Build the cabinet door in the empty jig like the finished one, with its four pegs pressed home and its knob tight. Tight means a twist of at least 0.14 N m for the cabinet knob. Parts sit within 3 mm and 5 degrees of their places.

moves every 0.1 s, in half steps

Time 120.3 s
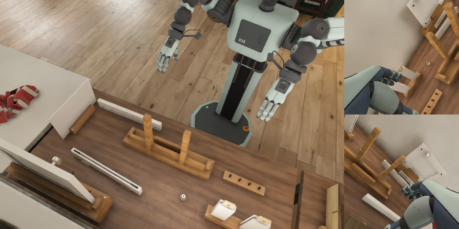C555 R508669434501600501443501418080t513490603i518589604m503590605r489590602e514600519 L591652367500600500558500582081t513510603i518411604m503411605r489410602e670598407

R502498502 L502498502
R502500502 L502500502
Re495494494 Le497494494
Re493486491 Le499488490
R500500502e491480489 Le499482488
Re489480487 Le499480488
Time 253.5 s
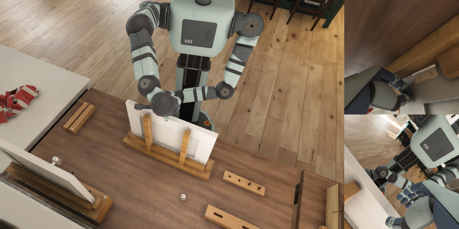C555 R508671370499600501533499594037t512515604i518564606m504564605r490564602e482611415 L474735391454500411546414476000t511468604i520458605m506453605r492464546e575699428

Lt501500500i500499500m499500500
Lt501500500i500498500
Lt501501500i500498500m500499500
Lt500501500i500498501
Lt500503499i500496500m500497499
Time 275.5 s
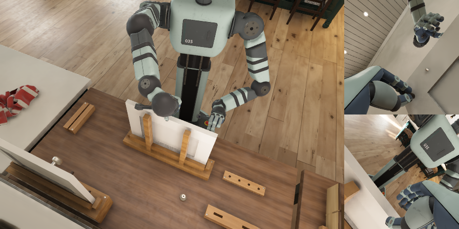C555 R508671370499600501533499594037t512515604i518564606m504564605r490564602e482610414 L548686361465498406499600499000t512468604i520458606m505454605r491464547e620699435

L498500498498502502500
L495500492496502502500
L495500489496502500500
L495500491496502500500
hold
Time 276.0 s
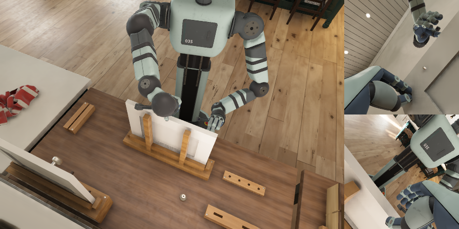C555 R508671370499600501533499594037t512515604i518564606m504564605r490564602e482610414 L547686359463495407498600496000t512468604i520458606m505454605r491464547e618699434

L498498500
hold
hold
Lt501492497i499503498m499507496
Lt500497499i500501500m500502499
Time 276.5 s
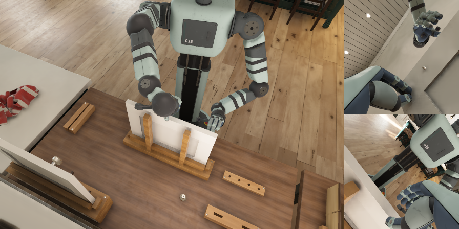C555 R508671370499600501533499594037t512515604i518564606m504564605r490564602e482610414 L547686358463495407498600496000t512469604i520458605m505454605r491464547e618700434

Lt500501500i500499500m500499500
hold
Lt500501500i499499500m500499500
Li500496501m500499500
Lt500502500i501493501m500497500
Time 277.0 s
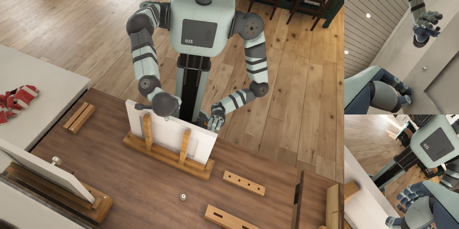C555 R508671370499600501533499594037t512515604i518564606m504564605r490564602e482610414 L547686358463495407498600496004t511471604i519458605m505451606r491464547e618700434

L500498504t501507500i501487500m500493500r500501502
L506498515t501509500i501481499m500491499r500501504
L511500527t501506500i500483499m500495500r500501504
L514500533t501502500i500494499r501501505
L511498531t500499500i500502500
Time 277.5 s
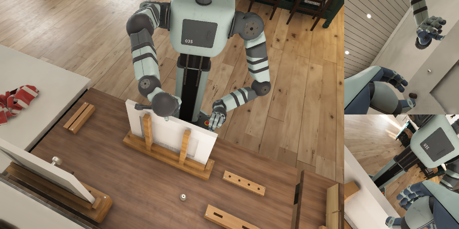C555 R508671370499600501533499594037t512515604i518564606m504564605r490564602e482610414 L550686363463495407498600496024t512479604i520441605m505443606r491465553e621699435

L506498519t500499500r500501503
Lr500501502
hold
hold
Li500499500
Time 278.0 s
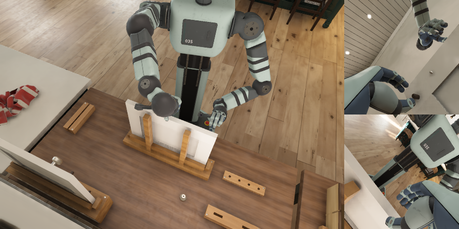C555 R508671370499600501533499594037t512515604i518564606m504564605r490564602e482610414 L550686364463495407498600496022t512478604i520444605m505443606r492466555e622699436

Lt512496500i501491501m500496501r500500501
Lt533480493i502470498m500477503r500501513
Lt542464481i502450487m500450496r497479540
Lt531452468i501451479m499439483r494436540
Lt503450462i500468481m498457482r494418515
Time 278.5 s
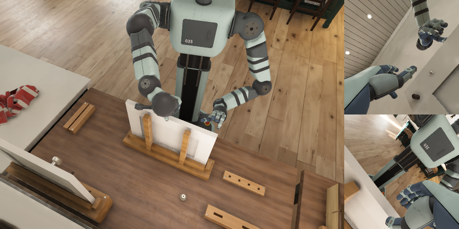C555 R508671370499600501533499594037t512515604i518564606m504564605r490564602e482610414 L550686365463495407498600496036t561437581i522391592m505387599r487429602e622699436

Lt493468474i500485488r496431486
Lt489486490i500496497m499492493r500474488
Lt497500502i497508508m500502501r500494495
Lt496510508i492533521m499536515r501519511
Lt491522511i493559521m500575502r503556510
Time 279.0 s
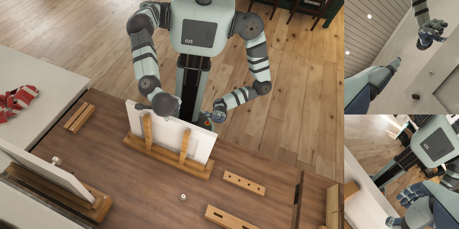C555 R508671370499600501533499594037t512515604i518564606m504564605r490564602e482610414 L550686365463495407498600496008t548420569i516402600m503398603r486395594e622699436

Lt481533507i496565511m502578471r505577482
Lt472538496i499543501m502548460r505560461
Lt479527494m502516470r503527462
Lt488516496i500508498
Lt494506499i501505498m500501495
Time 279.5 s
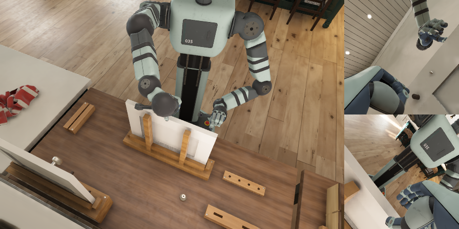C555 R508671370499600501533499594037t512515604i518564606m504564605r490564602e482610414 L550686365463495407498600496000t520461569i514456606m505463564r492467559e622699436

L500498504498500498500t498502499i500503499m500500498r500500496
L503500508493502493500t498502499i500502499
L505502509484506486500i500502500
L507502505475510477500t499501499
L506502499468512469500
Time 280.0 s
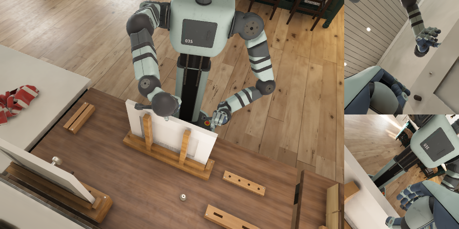C555 R508671370499600501533499594037t512515604i518564606m504564605r490564602e482610414 L551686366458488410510598482000t518463568i515461604m505463562r492467556e625697435

L503498490471514471500i500499500
L496494484477514478500e510482479
L492494479487508487500
L487496477
L486496479
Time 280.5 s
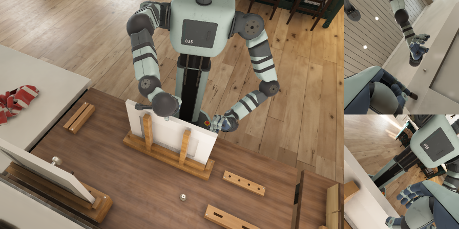C555 R508671370499600501533499594037t512515604i518564606m504564605r490564602e482610415 L550685361449481416521592467000t518463567i515459604m505463562r492467556e626693429

L488496481
L488496479
L485496474502500500500i499496502
L485500474i500499501
Li499496502
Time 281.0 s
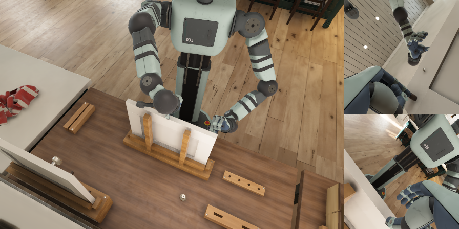C555 R509671372499600501533500594037t512515604i518564606m504564605r490564602e482611414 L549684360449481416520592466000t518463567i515463603m505463562r492467556e624693428

Li499497501
hold
L490502479i499497501
L495504492
L503506510502500500500
